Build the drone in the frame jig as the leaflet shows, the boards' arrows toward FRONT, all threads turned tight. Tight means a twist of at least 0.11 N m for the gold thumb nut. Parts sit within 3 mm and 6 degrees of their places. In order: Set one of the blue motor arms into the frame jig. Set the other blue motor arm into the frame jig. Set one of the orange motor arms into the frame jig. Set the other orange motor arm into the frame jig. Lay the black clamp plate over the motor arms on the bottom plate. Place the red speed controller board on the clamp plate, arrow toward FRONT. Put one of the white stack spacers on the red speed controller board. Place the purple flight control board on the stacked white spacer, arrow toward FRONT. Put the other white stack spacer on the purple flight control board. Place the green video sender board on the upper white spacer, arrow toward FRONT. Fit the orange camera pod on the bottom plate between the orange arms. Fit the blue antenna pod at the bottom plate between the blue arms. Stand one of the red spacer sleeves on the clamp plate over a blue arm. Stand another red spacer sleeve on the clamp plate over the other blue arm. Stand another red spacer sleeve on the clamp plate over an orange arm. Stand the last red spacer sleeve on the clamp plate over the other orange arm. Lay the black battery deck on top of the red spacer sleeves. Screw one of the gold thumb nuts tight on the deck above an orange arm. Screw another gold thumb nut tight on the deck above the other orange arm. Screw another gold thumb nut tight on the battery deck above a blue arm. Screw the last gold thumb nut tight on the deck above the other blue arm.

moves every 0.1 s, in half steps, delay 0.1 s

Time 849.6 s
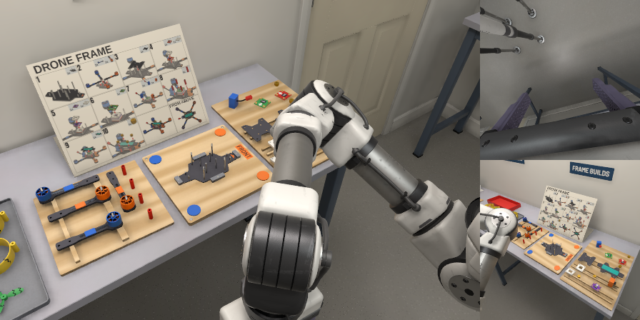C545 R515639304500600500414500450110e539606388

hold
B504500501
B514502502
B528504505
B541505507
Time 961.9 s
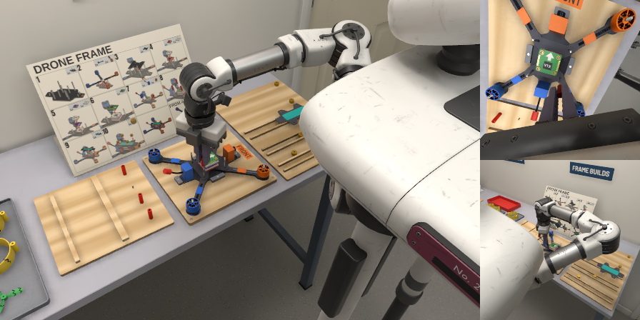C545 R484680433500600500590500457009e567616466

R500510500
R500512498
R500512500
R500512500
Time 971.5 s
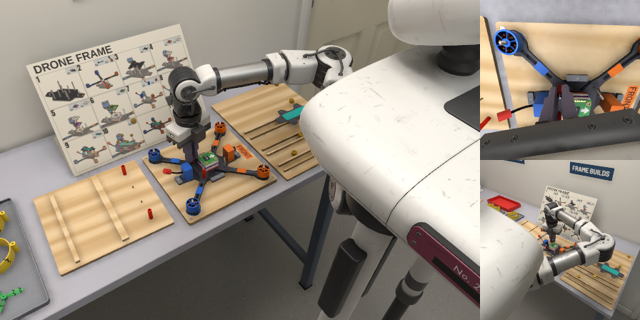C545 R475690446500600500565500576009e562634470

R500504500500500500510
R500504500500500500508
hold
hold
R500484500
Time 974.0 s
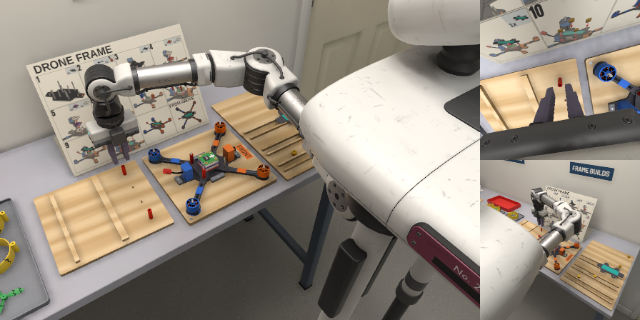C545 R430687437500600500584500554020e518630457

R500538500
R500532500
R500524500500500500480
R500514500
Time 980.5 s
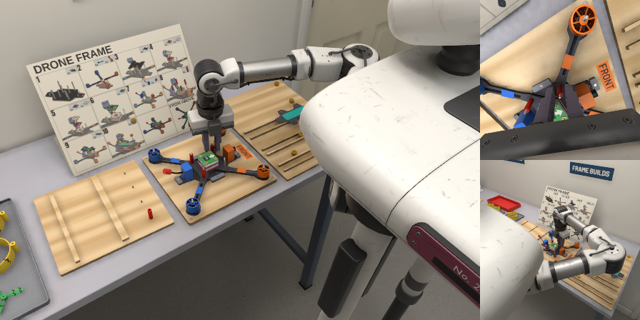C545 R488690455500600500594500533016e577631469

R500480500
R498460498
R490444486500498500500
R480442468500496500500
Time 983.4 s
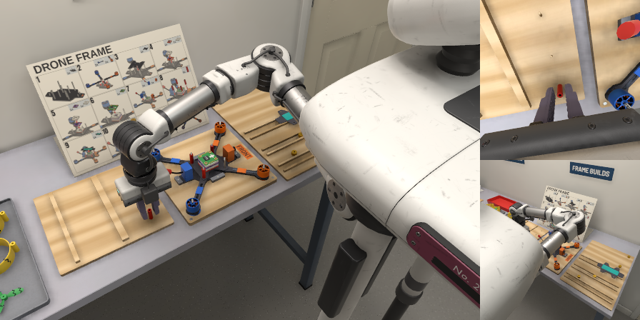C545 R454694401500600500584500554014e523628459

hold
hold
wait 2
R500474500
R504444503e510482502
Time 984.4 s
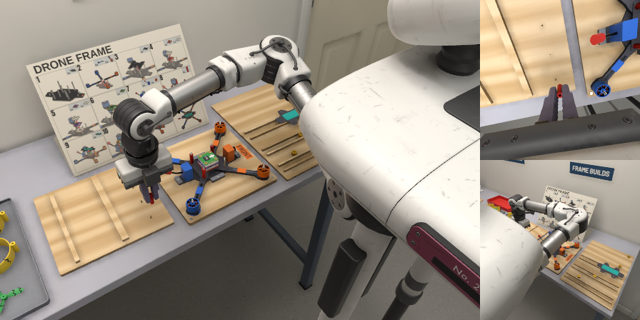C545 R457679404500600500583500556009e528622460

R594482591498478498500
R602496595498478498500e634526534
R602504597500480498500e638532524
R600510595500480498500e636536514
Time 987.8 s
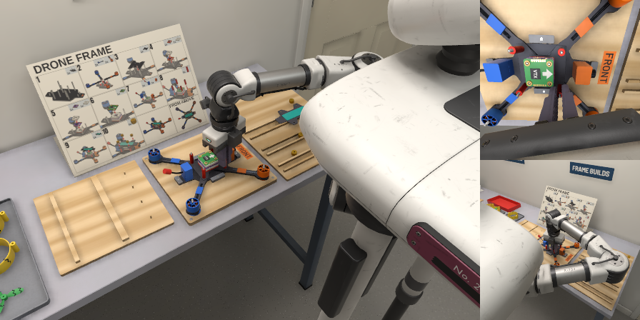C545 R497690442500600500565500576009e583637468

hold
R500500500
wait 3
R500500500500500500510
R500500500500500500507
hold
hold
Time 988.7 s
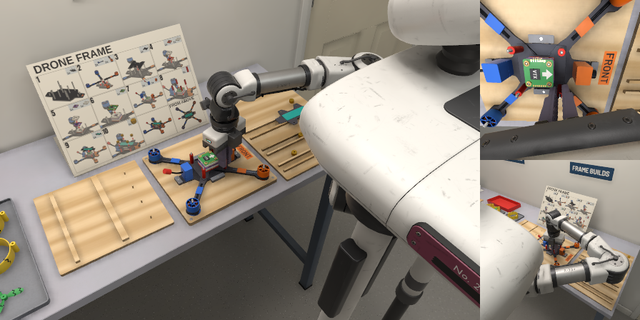C545 R497690442500600500565500576009e583637468

hold
hold
R500492500
R500474500
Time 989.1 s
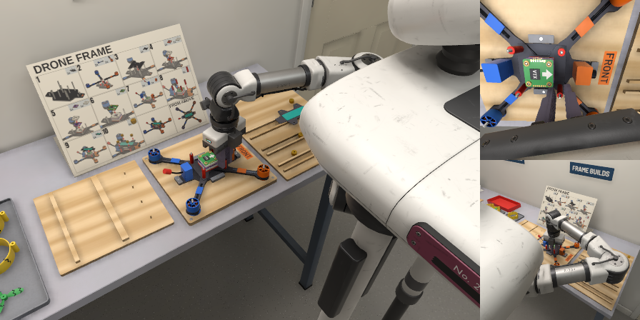C545 R497690442500600500565500576016e583636468

R505458507500496500500
R518456522500486500500
R536464544500474500500
R559478572500458500500
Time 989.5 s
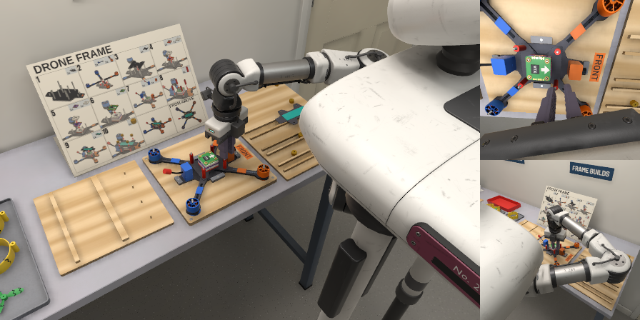C545 R500682446500600500558500582016e588633466

R576488592500446500537
R584496602500440500500e595496461
R586500602500440500500e585494459
R586500602502438498500
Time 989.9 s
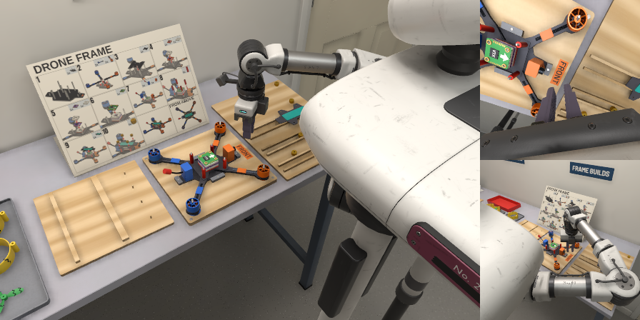C545 R515680463500600499527501596016e602635461

R584500602502438500500
R584500602500438500500e551498467
R584502602500438500500e545484468
R584502602502438498500
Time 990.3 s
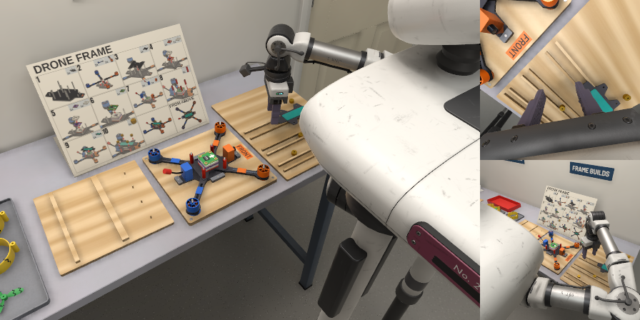C545 R534680486499600499479500598053e617634452

R580506595502442498500
R568516580500450498500
R551524561500462500500
R530530536500478500500
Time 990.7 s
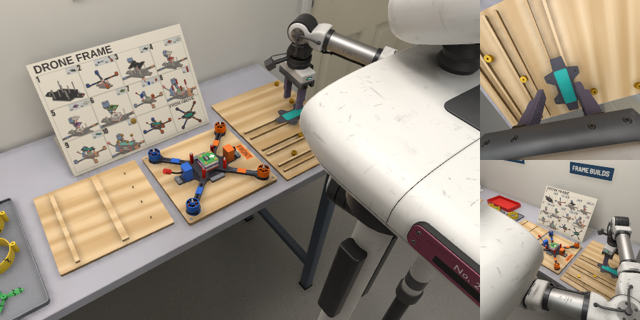C545 R549683503500600500447500585053e621637450

R513526517502490500500
R503514507502496498500
hold
hold
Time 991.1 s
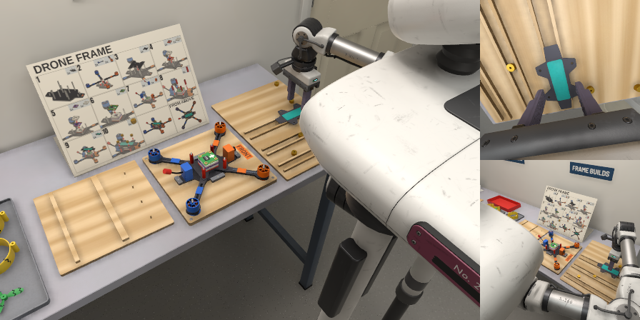C545 R550686505500600500443500582053e621638450

hold
R498522498
R499544496500500502500
R500552498
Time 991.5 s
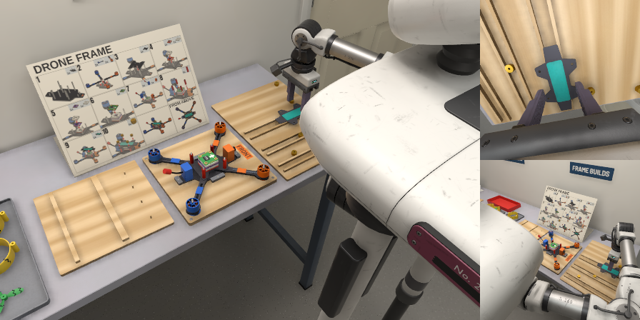C545 R550689505500600500443500582053e621639450

R500542500498500500481
R500524500
R500510500500500500500
hold
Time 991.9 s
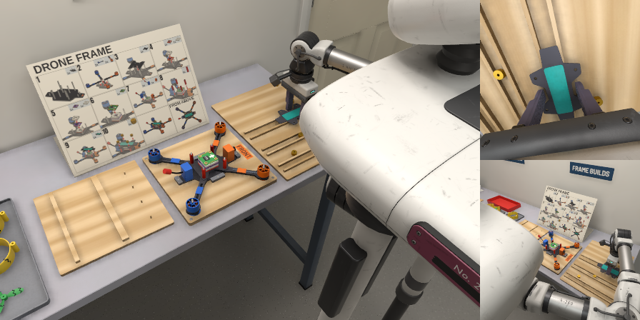C545 R550696505500600500443500582044e622643449

hold
hold
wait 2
R498474498
R495450495
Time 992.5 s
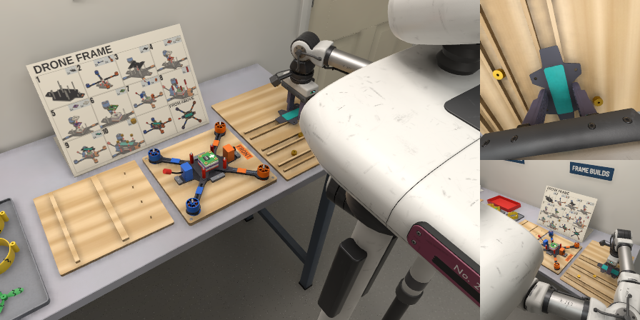C545 R550695505500600500443500582043e622642449

R479430480
R459428462
R433448436
R414472418
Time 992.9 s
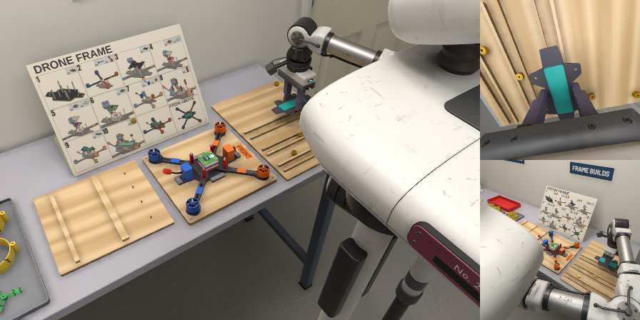C545 R545683499500600500443500582043e621637450

R402492408e460498529
R400498405e447498535
R400502405
R402500406
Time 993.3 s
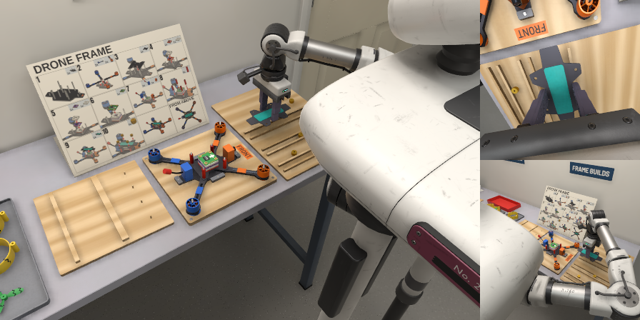C545 R522681478500600500443500582043e609634457

R400500405
R400500404
R402500406
R406500409500500500500
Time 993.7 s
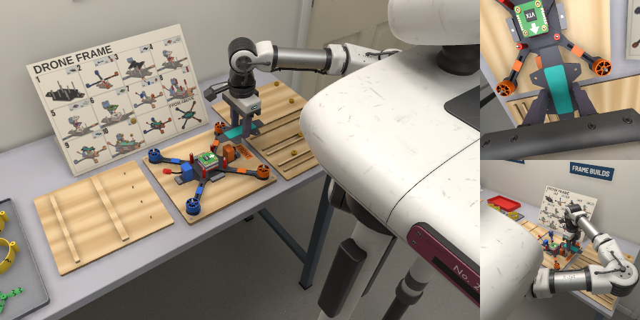C545 R504681462500600500443500582043e597632463

R414502418
R430506432
R452512454
R472518474
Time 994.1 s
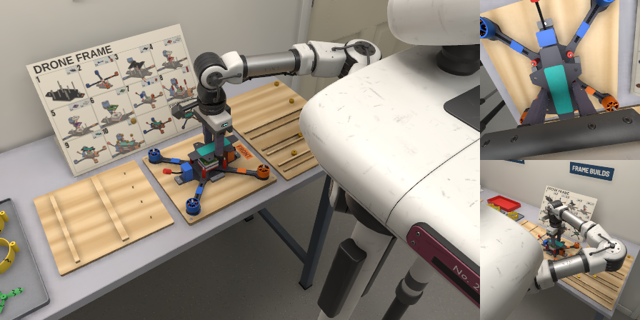C545 R487682445501600500443500582043e574628468

R488514490
hold
hold
hold
hold
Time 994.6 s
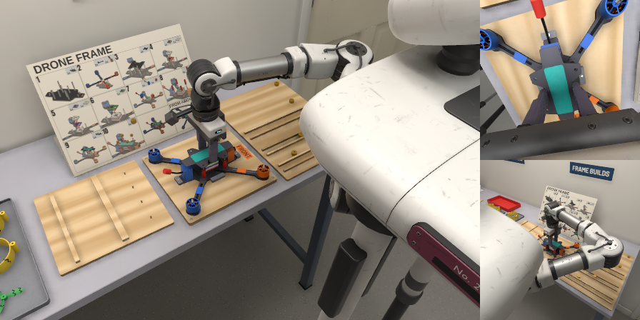C545 R486684444500600500443500582043e572629469

R500502500
R500506500
R500510500
R500512500
R500512500
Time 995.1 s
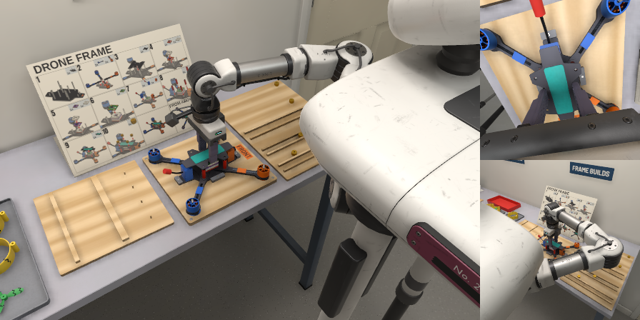C545 R486686444500600500443500582043e572630469

R500510500
R500508500
hold
R500504500
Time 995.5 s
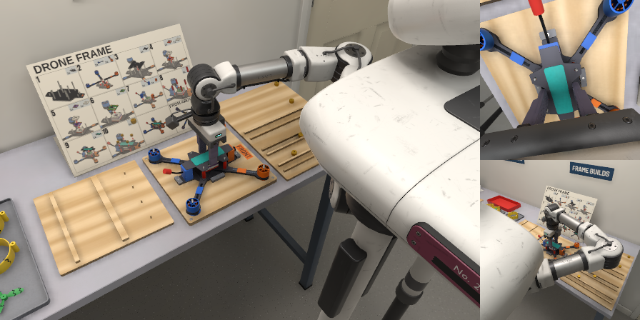C545 R486687444500600500443500582043e573631469

hold
hold
R500500500
hold
hold
hold
R500500500500500500510
R500500500500500500508
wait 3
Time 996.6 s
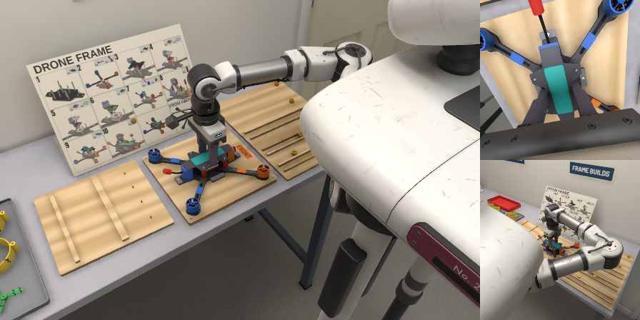C545 R486687444500600500443500582053e573631469

hold
R500498500
R504486501500496500500
R513470505500490500500
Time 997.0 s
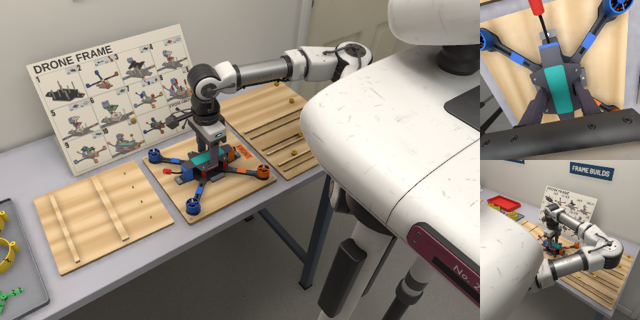C545 R486686444500600500442500582051e573630469

R544466513500468500500
R577472523500442500500
R604484532500420500500
R617492537500410500474
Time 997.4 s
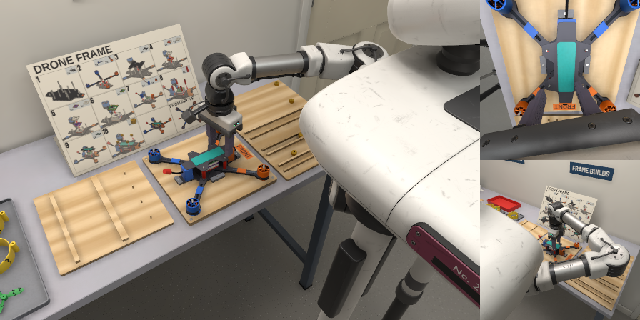C545 R497681447500600500422500563051e582630467

R623498538500404500500
R625500538500404498500e634514440
R625502538500404498500e628512429
R623504536500406498500e620496417
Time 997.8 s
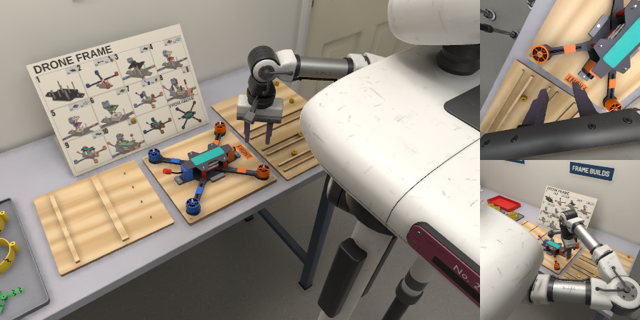C545 R525680456499600501400500493029e614635454

R608514533498416498500e598504423
R590522528500430498500e572516434
R558530517500452500500e543532457
R531530508500474500500e523526476
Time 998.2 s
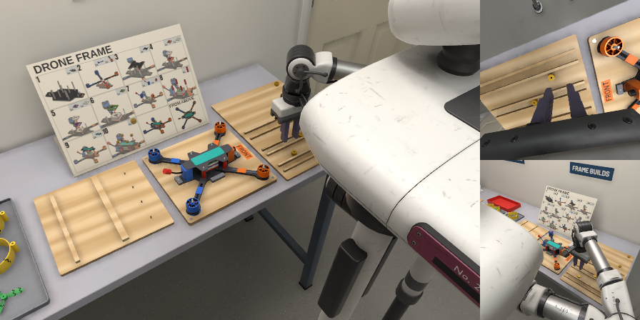C545 R543684461499600500415500447025e631639440

R509522504500490498500e505512495
Re498502502
R500502500
hold
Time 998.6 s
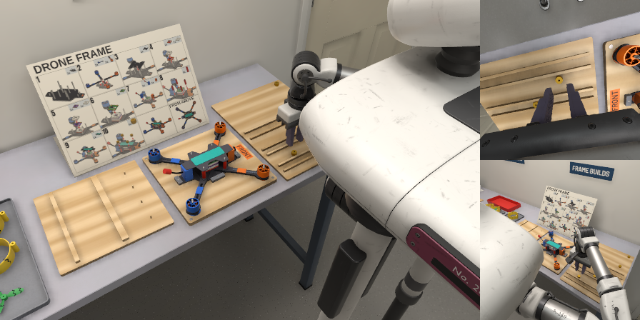C545 R545687461500600500418500443025e632641440

R500500500
R500520500
R500542500
R500550500
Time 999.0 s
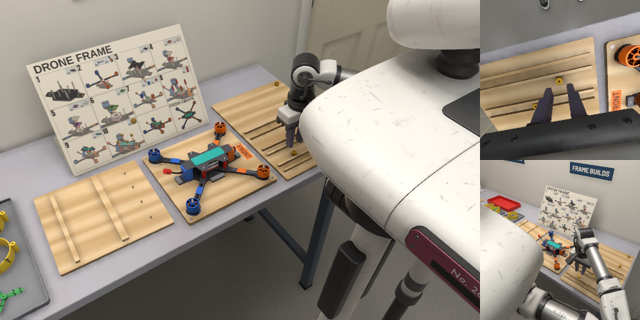C545 R545690461500600500418501443025e632641440

R500544500500500500484
R500526500
hold
R500500500
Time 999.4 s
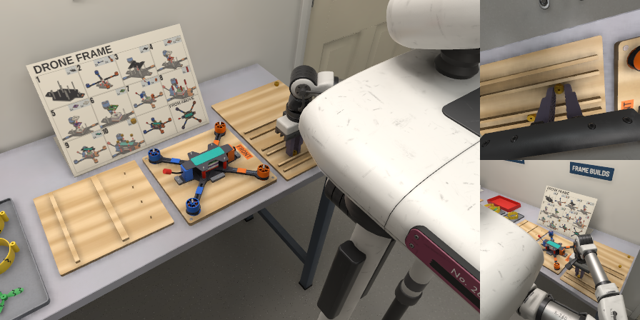C545 R545697461500600500418501443015e632646439

hold
hold
R500478500500500500494
R496454499500498500500
R481430492500492500500
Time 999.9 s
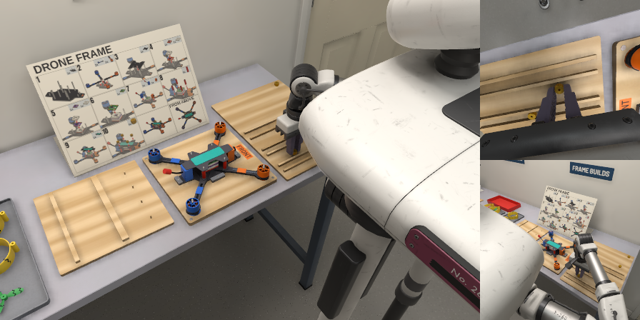C545 R545692461500600500418500443015e632643439

R462424485500482500500
R434438473500470500500
R409462464498458500500
R392484457498450500500
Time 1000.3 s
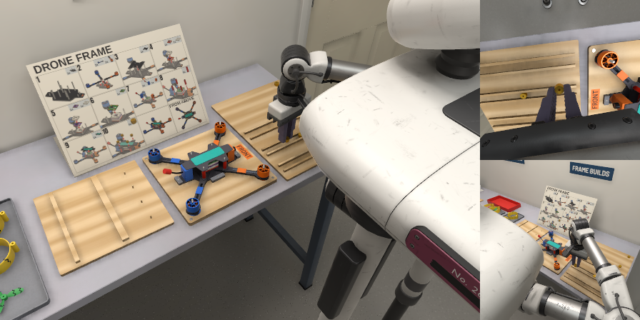C545 R532680456500600500430501428015e621636449

R385496453500446500500
R383500453500446502500
R386500456500448502500
R402504461500456502500
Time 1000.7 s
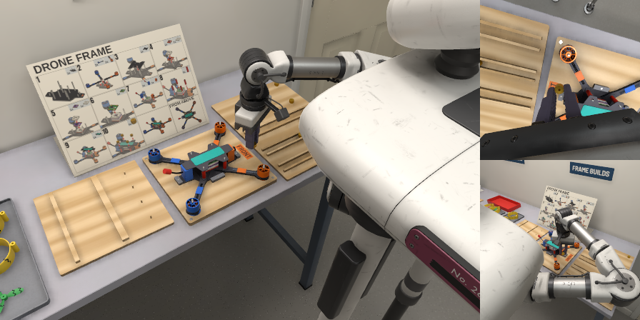C545 R512679448500600500458500409015e603634461

R419506468500462500500
R445510477500474500500
R466514485500484502500
R487510493500494502500
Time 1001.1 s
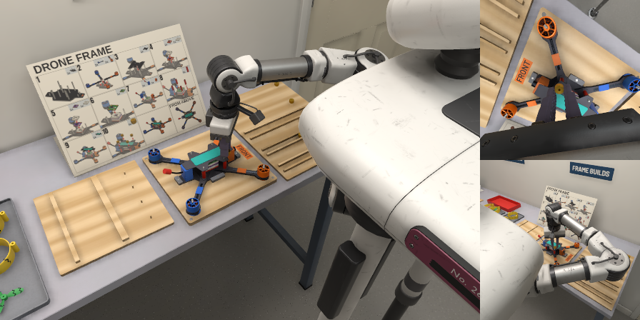C545 R497681442501600500480500402015e583633467

R496504499
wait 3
R500502500
R500506502
R500510502
